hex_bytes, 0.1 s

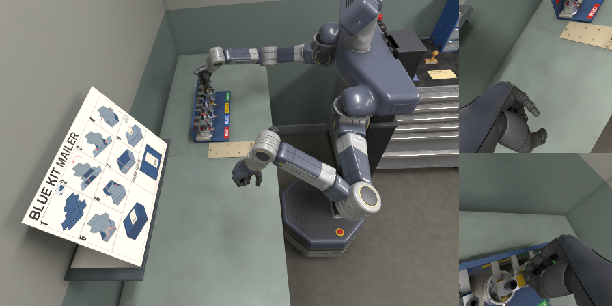R -206 918 1229, 0 100 1, -64 -1 77, 0, tips 22 42 122, 24 52 124, 5 58 126, -10 43 56, -22 42 51. L 3 833 556, 24 96 -11, 87 -26 -43, 12, tips 15 -27 124, 15 -65 125, 7 -43 74, -10 -40 66, -22 -39 60. Base. Camera 1074, -7 77 64, 100 9 0

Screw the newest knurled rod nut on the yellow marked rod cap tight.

800800800800800800FFF82578D82981884282380488C84C800800800800800800800800800800800800E0D800800800800800800800800800800800800800800800800800800
